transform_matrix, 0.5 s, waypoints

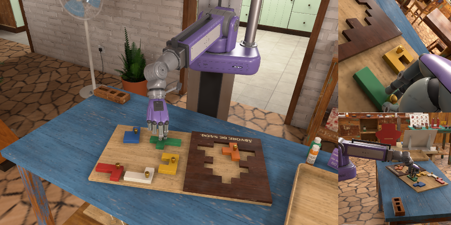R 600 -166 45, 0 0 -100, 96 27 0, 11, tips 15 34 122, 24 59 122, 6 60 124, -9 31 78, -18 32 70. Camera 1398 -34 661, -83 -11 -54, -15 99 3
matrix: -0.270 0.963 -0.001 0.600 0.963 0.270 0.004 -0.166 0.004 0.001 -1.000 0.045; gripper: 0.011; thumb: 0.015 0.034 0.122; index: 0.024 0.059 0.122; middle: 0.006 0.060 0.124; ring: -0.009 0.031 0.078; little: -0.018 0.032 0.070

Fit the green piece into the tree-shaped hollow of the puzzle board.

matrix: -0.278 0.961 0.002 0.599 0.961 0.278 -0.004 -0.166 -0.005 0.001 -1.000 0.045; gripper: 0.000; thumb: 0.016 0.041 0.120; index: 0.024 0.053 0.121; middle: 0.006 0.056 0.122; ring: -0.009 0.031 0.076; little: -0.017 0.032 0.069
